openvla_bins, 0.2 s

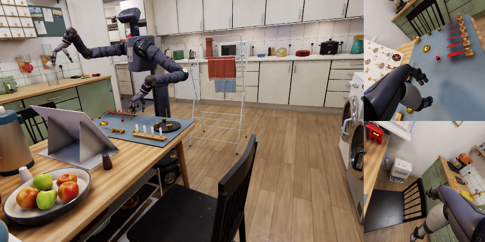R -865 -430 1539, 7 93 36, -84 25 -48, 96, tips 15 -12 123, 21 106 124, 4 106 125, -13 107 122, -28 104 102. L -288 -70 1418, 8 93 35, 99 -10 3, 36, tips 15 -21 125, 23 -72 126, 6 -72 125, -10 -41 65, -21 -39 59. Base. Camera 1270, -7 -93 -35

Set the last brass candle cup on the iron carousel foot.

128 128 128 128 128 128 255 128 128 128 128 128 128 128 128 128 128 128 128 128 128 128 92 125 138 127 114 123 95 128 128 128 128 128 128 128 128 128 128 128 128 128 128 128 128 128 128
